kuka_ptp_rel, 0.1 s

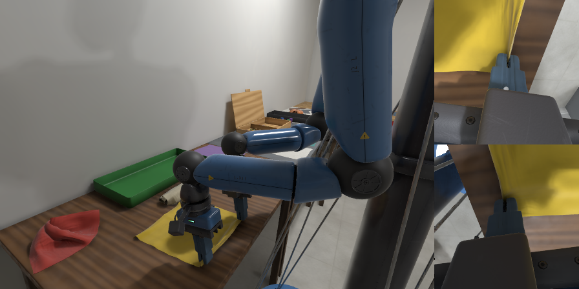R joints -54 0 90 10 -97 -36, 242 71 28, -20 0 -98, 98 1 -20, 2. L joints 15 -22 109 -3 -99 -105, 240 270 29, -21 -1 -98, -98 0 21, 2. Torso joints 765. Base. Camera -2 626 456, 50 -80 -32, -84 -54 4

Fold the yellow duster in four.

R: PTP_REL {A1 0.07, A2 0.00, A3 0.58, A4 0.00, A5 -0.59, A6 0.03}
R: GRIP(3.8)
L: PTP_REL {A1 -0.07, A2 0.01, A3 0.73, A4 0.02, A5 -0.74, A6 0.04}
L: GRIP(0.8)
